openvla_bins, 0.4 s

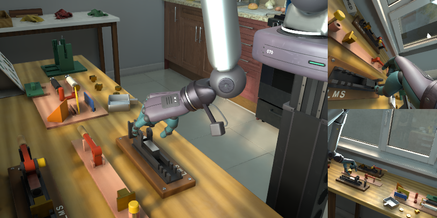R -34 59 773, -31 58 76, -95 -10 -31, 37, tips 15 11 124, 15 82 126, 6 43 74, -10 40 66, -22 39 60. Camera 1331, 0 -90 -43

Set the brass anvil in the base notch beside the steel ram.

127 135 100 58 165 164 97 128 128 128 128 128 128 128 128 128 128 128 128 128 128 128
